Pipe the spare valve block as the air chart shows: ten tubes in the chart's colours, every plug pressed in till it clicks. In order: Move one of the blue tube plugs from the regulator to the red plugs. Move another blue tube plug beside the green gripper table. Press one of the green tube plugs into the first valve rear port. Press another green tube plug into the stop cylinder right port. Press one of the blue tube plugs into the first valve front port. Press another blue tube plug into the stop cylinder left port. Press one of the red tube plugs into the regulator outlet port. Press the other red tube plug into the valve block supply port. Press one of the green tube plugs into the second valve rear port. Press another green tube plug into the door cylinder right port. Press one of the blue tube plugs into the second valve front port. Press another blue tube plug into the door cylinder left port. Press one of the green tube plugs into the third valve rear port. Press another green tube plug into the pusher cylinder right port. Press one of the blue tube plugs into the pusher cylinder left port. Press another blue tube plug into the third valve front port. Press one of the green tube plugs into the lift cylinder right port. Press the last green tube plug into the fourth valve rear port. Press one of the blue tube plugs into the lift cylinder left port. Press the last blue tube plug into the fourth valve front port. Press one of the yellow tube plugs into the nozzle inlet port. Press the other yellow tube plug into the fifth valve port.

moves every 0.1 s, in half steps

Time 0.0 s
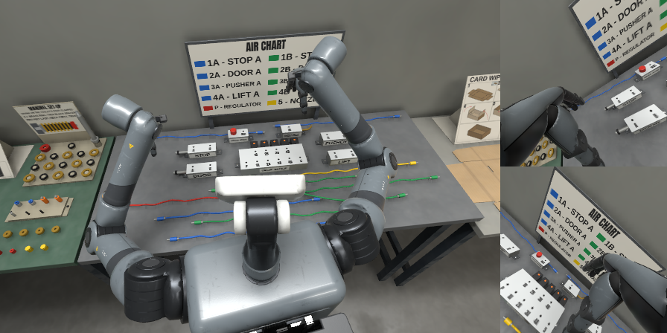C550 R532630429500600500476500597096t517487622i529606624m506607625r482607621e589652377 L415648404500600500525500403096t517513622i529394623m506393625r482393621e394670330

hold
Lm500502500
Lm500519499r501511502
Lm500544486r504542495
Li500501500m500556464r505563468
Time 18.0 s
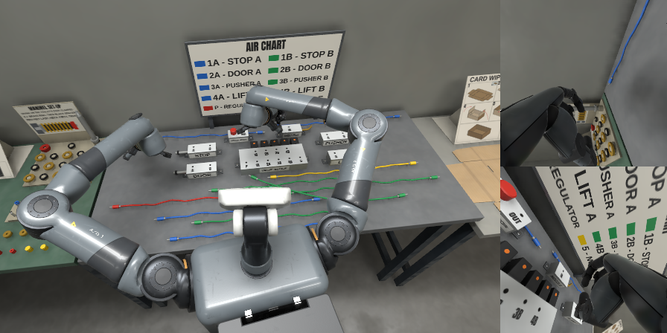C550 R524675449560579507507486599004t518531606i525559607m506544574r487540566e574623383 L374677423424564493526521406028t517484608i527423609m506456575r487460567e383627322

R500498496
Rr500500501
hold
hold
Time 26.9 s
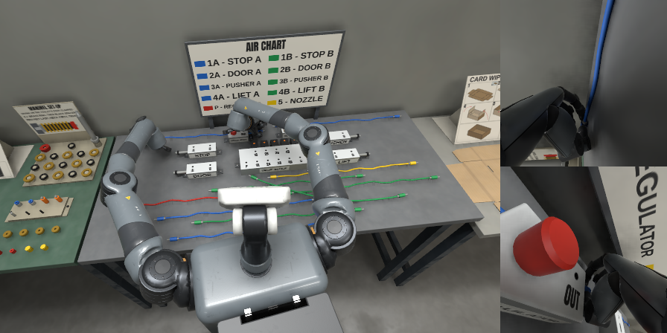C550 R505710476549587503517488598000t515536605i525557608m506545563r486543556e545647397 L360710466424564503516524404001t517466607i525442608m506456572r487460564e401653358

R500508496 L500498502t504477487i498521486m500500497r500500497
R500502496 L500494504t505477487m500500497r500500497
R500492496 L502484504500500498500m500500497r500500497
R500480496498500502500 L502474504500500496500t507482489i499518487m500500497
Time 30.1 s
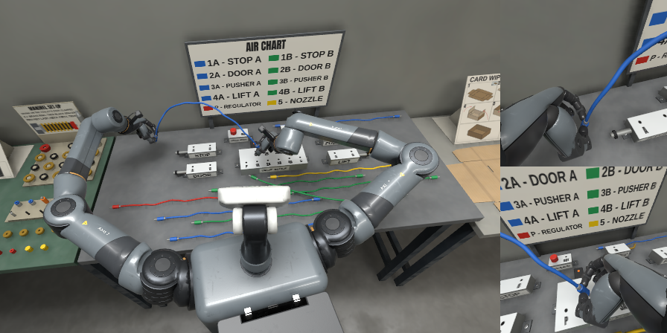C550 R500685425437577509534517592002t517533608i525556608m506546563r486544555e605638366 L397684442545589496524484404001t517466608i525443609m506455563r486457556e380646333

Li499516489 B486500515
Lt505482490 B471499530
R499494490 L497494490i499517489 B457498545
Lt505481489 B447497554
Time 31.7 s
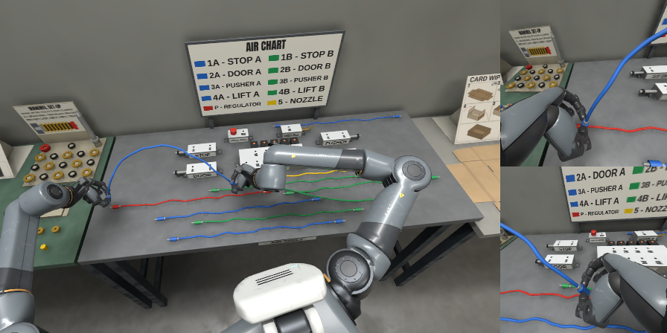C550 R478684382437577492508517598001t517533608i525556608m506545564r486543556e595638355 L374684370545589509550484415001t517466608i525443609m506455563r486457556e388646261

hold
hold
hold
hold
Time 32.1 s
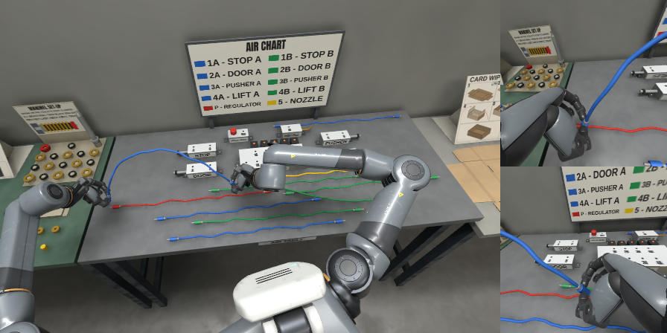C550 R478684382437577491508517598001t517533608i525556608m506545564r486543556e595638355 L374684370545589509550484415001t517466608i525443609m506455563r486457556e388646261

hold
hold
R502502500500500498500 L498502498500500502500
R506506498500500494500 L494506496500500506500
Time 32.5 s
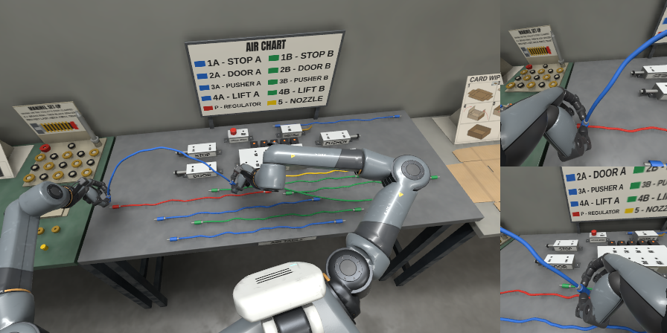C550 R478685382437577491508517598001t517533608i525556608m506545564r486543556e595638355 L373685370544589509550484415001t517466608i525443609m506455563r486457556e388646260

R514516499501500484500 L486514497499500516500
R522526502502500476500 L478524496498502526500
R530536504504500466500 L470536496495506538500
R538544505505502456500 L464544497494508550500
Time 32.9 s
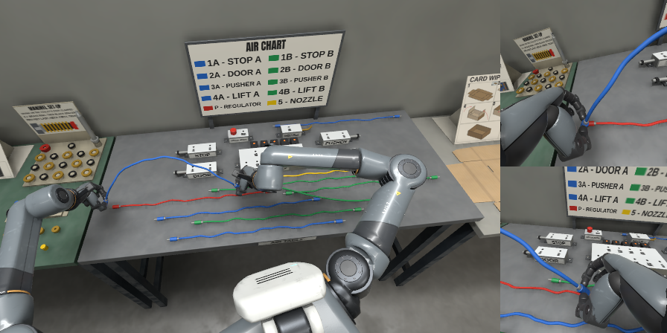C550 R483690383451587493510514599001t517533608i525556608m506545564r486543556e593638357 L368690369527596506550491414001t517466608i525443609m506455563r486457556e388645260

R538546503506502448500t502510496 L462544497494514560500
R534544502506500446500t503513494i499487491 L466542498491520566500
R528538502504500444500t503515493i499485489 L472540498487522569500
R524536502504500444500t504517492i499484488 L478536498485520569500
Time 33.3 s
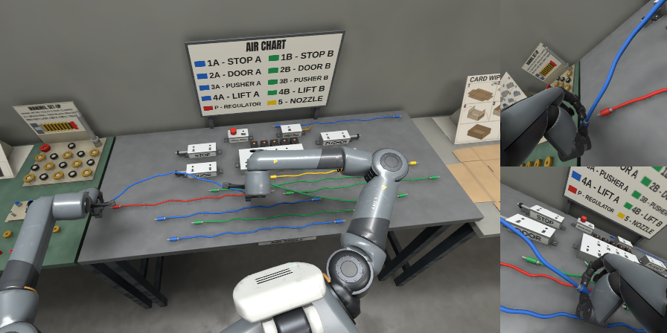C550 R492700384487599497515505599001t517533607i525556608m506545564r486543556e583639363 L359700369481598499539507408001t517466608i525443609m506455563r486457556e388643260

R518532501506500444500t504519491i499482486 L484532499487512563500
R512530499506500446500t505521489i499480484 L490530499492504558500
R508526499506500450500t505520490e418500522 L492528499494500552500
R506526498505500454500e421490514 L494524500495500546500
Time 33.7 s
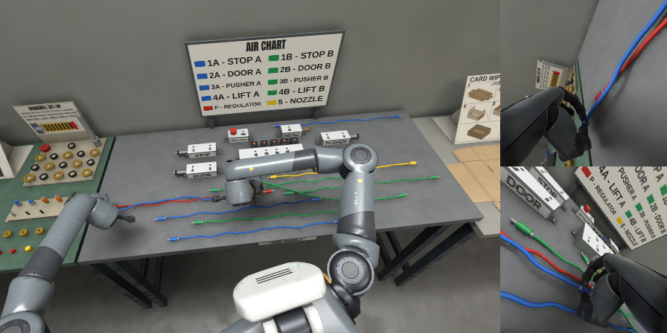C550 R497707384526596501515495599000t515535606i525556608m506545564r486543556e567640369 L355706368441581494529514406001t517466608i525443609m506455563r486457556e390640264

R502520500505500462500t506517492i499481485e429484507 L498522500497500538500
R502516500504498472500t506515494i499483487m500500499e442482500 L500518500498500528500
R502510500501498482500t505511496i499486490m500501498r500501499e462484497 L500512500499500518500
R500504500501500490500t504506499i499490493e478488498 L500504500499500510500
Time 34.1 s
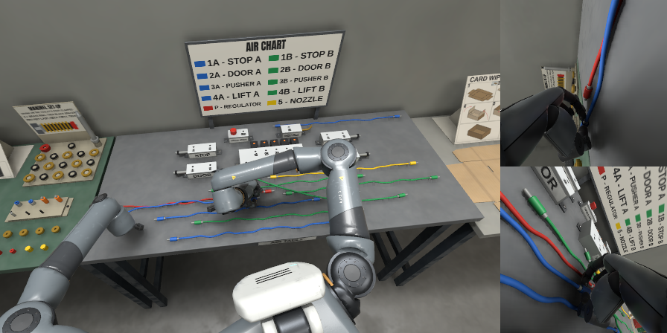C550 R498710384547588504512489599000t515535606i525556608m506545563r486543556e554637370 L354709368425566493526519405001t517466608i525443609m506455563r486457556e391642268

R500502498t503510496i499490495e486488497
R500502498500500498500m500500501e492488497 L502502498498500502500t506477485
Re496494498
L500500500500500502500
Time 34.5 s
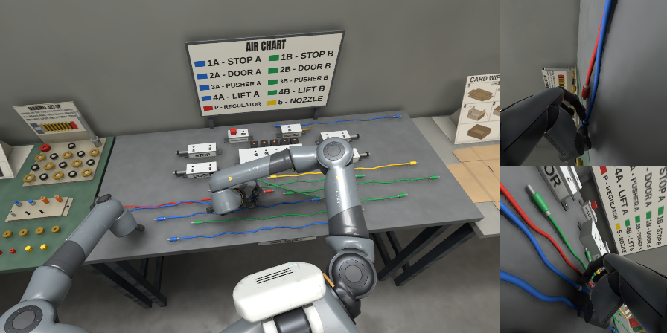C550 R498710384549587504512489599000t515534607i525556608m506546563r486544555e552635369 L354709368424565492525518405001t517466608i525443609m506455563r486457556e391642269

hold
hold
hold
hold
hold
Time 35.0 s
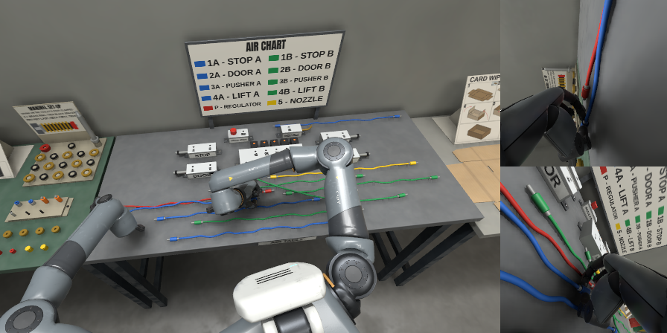C550 R498710384549587504512489599000t515534607i525556609m506546563r486544555e552635369 L354709368424564492525519405001t517466608i525443609m506455563r486457556e391642269

R504500500
R508500501e502488496 L500500498
R508500501e500482494 L500500496
R506500500e500486496 L500500494
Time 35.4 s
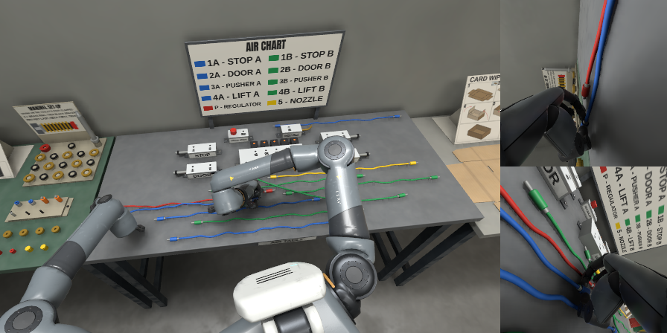C550 R499710384549587504512489599000t515534607i525556609m506546563r486544555e552633368 L354709368424564492525519405001t517466608i525443609m506455563r486457556e391642269

Re500492498
hold
hold
hold
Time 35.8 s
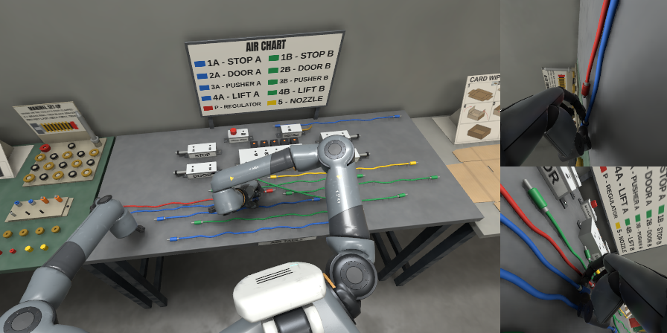C550 R499710384549587504512489599000t515534607i525556609m506546563r486544555e552632368 L354709368424564492525519405001t517466608i525443609m506455563r486457556e391642268

hold
hold
Rr500499501 Lt506477486i499520486
Rt504509496i500492495m500499502r500499502 Lt503488494i499510494
Rt503503499i500499498m500498506r500498506 Lt500501500i500501500
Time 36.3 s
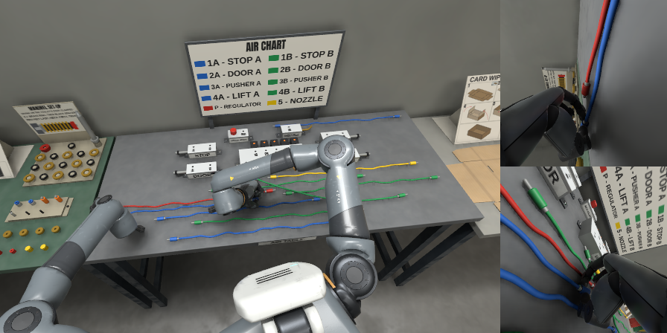C550 R499710384549587504512489599000t515534607i525556609m506545563r486543556e552632368 L354709368424564492525519405001t517466608i525443609m506455563r486457556e391642268

Rt503496501i501506500m500499507r500498506 Li500499500
Rt502494501i501508500m500499508r500497507 Lt500502500i500498500
Rt501493501i501508501m500500506r500499506 Lt500502500i500497500
Rt500496500m500500505 Lt500503500i500496500
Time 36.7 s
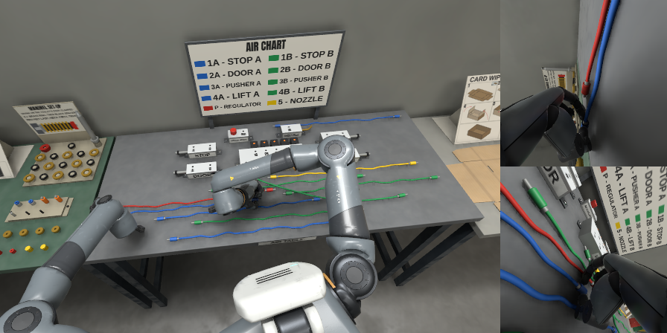C550 R500710384549587504512489599008t517529608i526564609m506543572r487540564e552632368 L354709368424564492525519405004t517468608i525441609m506455563r486457556e391642268

Ri500501501 Lt501506500i501494500m500501505r500501504
Ri500499500 Lt501504500m500500506r500503506
Lt500502500m500500506r500502508
Lm500500506
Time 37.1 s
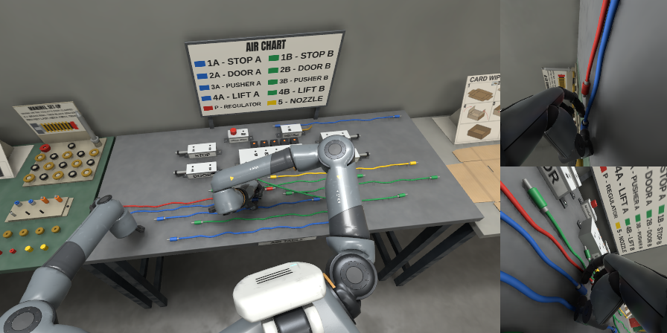C550 R500710384549587504512489599010t517528608i526565609m506544575r487540566e552632368 L354709368424564492525519405011t517473608i526435609m506455569r487460562e391642268

Lm500500505r500500504
Lm500501505r500500503
R500498500 L500496500
R500492500e498488496 L500492500
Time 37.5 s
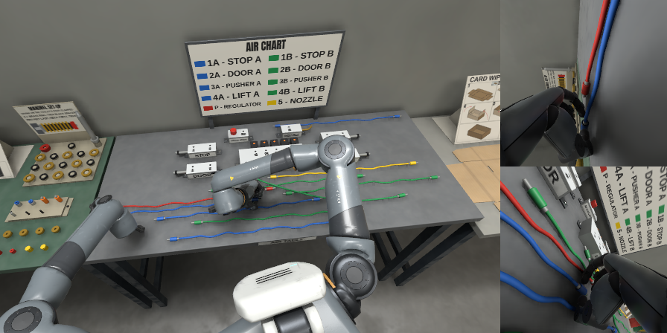C550 R500710384549587504512489599010t517528608i526565609m506544575r487540566e552632368 L354709368424564492525519405010t517473608i526435609m506456575r487460566e391642268

R500480500e499474490 L500480500
R500466500e503468486 L500464500
R500446500e507462482 L500444498
R498426500e510448475 L502426498
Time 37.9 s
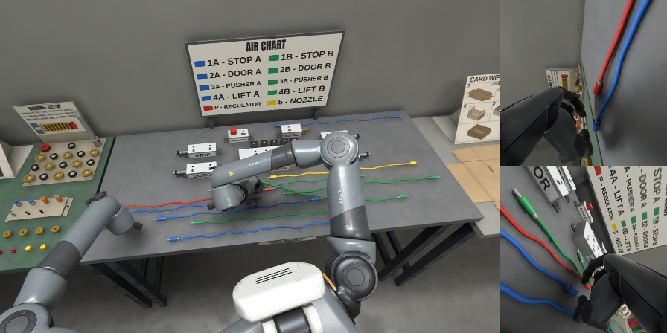C550 R499703385549587504512489599010t517527608i526565609m506544575r487540566e553625365 L354702368424564492525519405010t517473608i526435609m506457575r487460567e391639266

R492420501500496498500e504444470 L501420490500496500500
R483424507502494496500e496448470 L498424478500492500500
R467444516504488494500e480464478 L495442456502486500500
R450470522507478490500 L493468433502480500500
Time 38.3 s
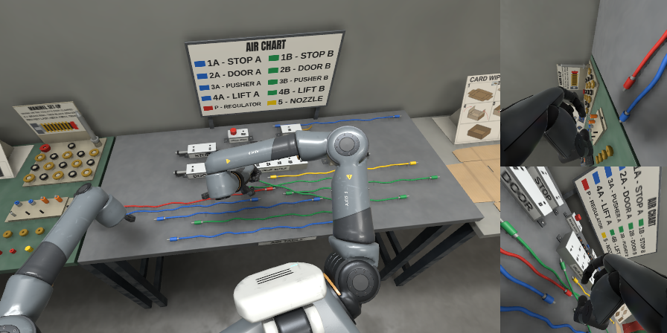C550 R496688386550586508507487599010t517527608i526565609m506544575r487540566e552615359 L354686362424564489530520407010t517473608i526435609m506457575r487460567e391633260

R434494529509472485500 L490494413502472500500
R423512535509468483500 L487512399500468500500
R425520535509468485500t500501500 L487520401500468500500
R436520529509472489500 L490518413502472500500
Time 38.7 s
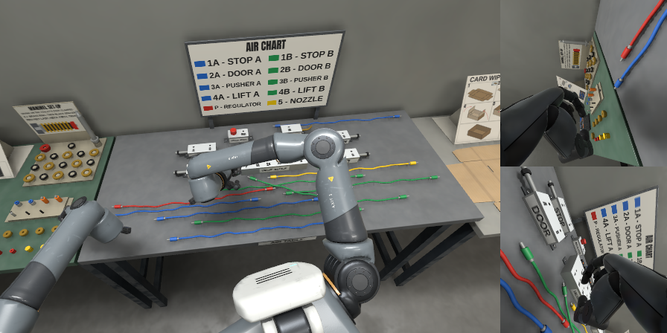C550 R481688394557579525483481597010t517527608i526565609m506544575r487540566e538616359 L351687342428564474549521415010t517473608i526435609m506457575r487460567e390632249

R454516523507478492500 L495514435500478500500
R471512514504486494500 L497510458500484500500
R487506509502492498500 L499506480
R496504504502496500500
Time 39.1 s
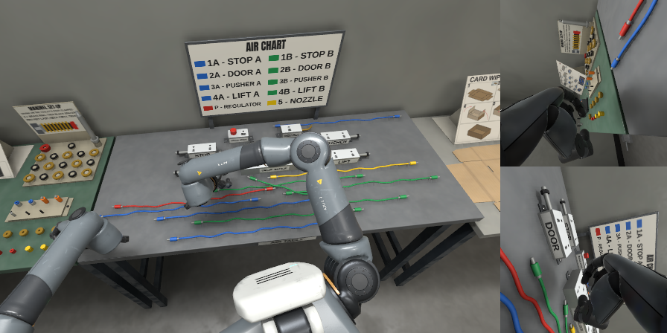C550 R473690398557575534472479594010t517528608i526565609m506544575r487540566e532618359 L351689331432565467559522422010t517473608i526435609m506457575r487460567e390633244

L500500498
R500500498
hold
hold
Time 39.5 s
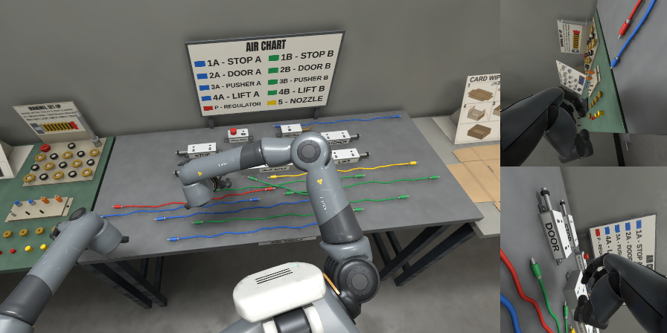C550 R473691398557575535471479593010t517528608i526565609m506544575r487540566e532618359 L351689331432565466559521422010t517473608i526435609m506457575r487460567e390633244

B499500500
B492500499
B481500496
B468500491
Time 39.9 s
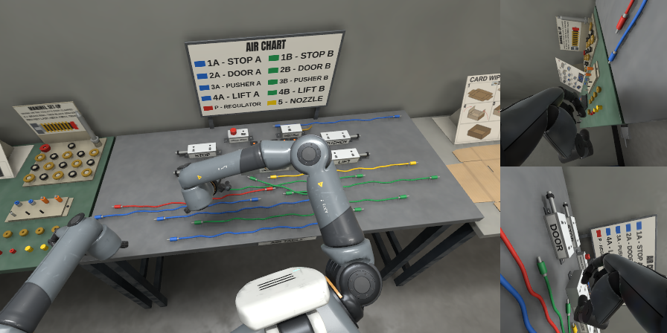C550 R474691393557575535470479593010t517528608i526565609m506544575r487540566e533618356 L352690325432565465560521423010t517473608i526435609m506457575r487460567e392633239

B457501483
L506494494500500502500 B447502480
B441502480
B437503482
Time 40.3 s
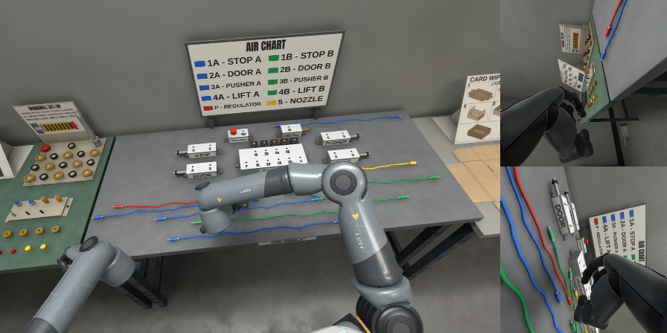C550 R491691374557575533473479594010t517528608i526565609m506544575r487540566e547618336 L367689310430564467557521421010t517473608i526435609m506457575r487460567e402633225

B436503484
B437503486
L500498500 B442503490
B450503491
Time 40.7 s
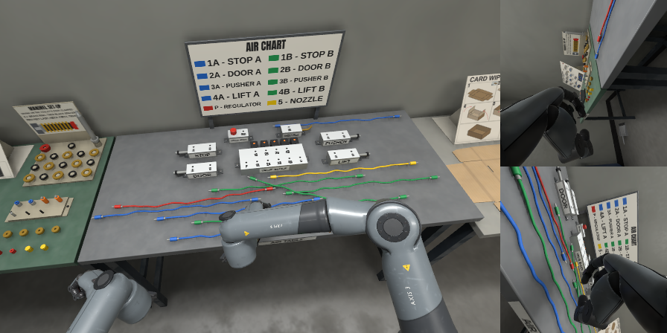C550 R509690352559575531477478595010t517528608i526565609m506544575r487540566e564618312 L383689293429564471553522418010t517473608i526435609m506457575r487460567e414633206

B460502494
B470502499
B483502501
B495502499
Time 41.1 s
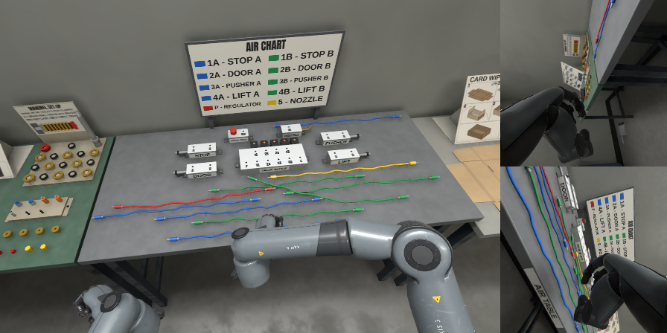C550 R516690342559575531478478595010t517528608i526565609m506544575r487540566e571618299 L388689285429564472553522418010t517473608i526435609m506457575r487460567e420633196

B503502491
B507502476
L502502504e504492504 B509502459
R506500500 L506498504 B512501444
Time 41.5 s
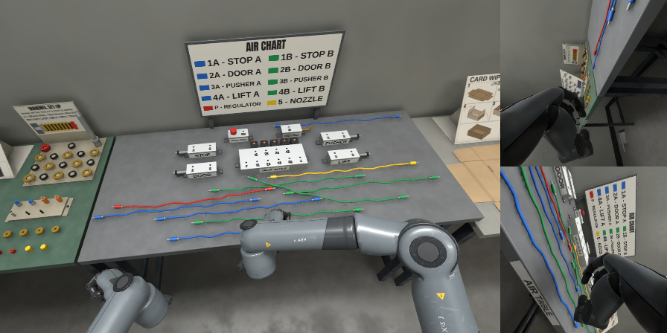C550 R525691347562574526485479597010t517528608i526565609m506544575r487540566e576618300 L393690300427564477546521414010t517473608i526435609m506457575r487460567e420632205

B514501434
R504502504 L504500504 B516501427
R502502502 B517500422
B518500417
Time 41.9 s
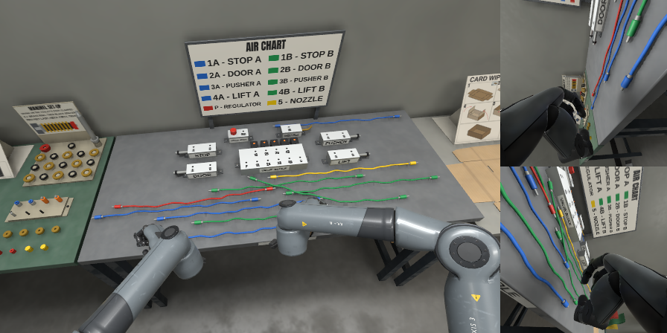C550 R554691355565575513505479598010t517528608i526565609m506544575r487540566e593618299 L415690335424564492528521407010t517473608i526435609m506457575r487460567e422632236

B517500416
L504498500 B517500420
B516500426
B515500434
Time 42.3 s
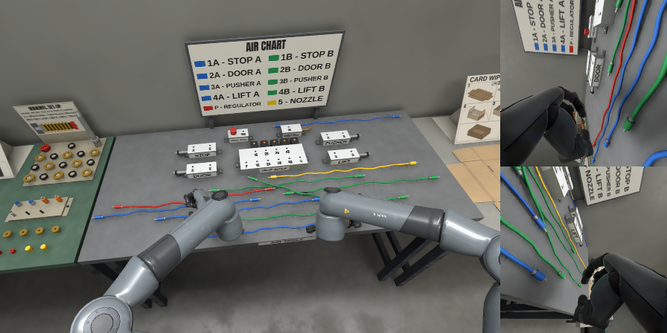C550 R585691357566575499525479594010t517528608i526565609m506544575r487540566e612618293 L446690366424564508508521403010t517473608i526435609m506457575r487460567e431632269

L498500498 B512500444
R498498500 B509501457
L498498496 B506501472
R496498498 L496498496
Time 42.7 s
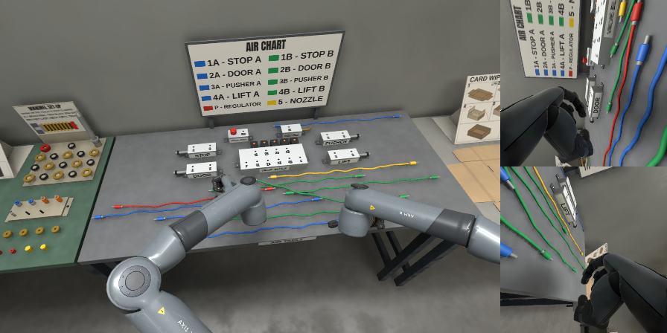C550 R601691355566575492536479591010t517528608i526565609m506544575r487540566e622618287 L464689379425564516497521402010t517473608i526435609m506457575r487460567e440632287

R494498500 L492500497
hold
hold
hold
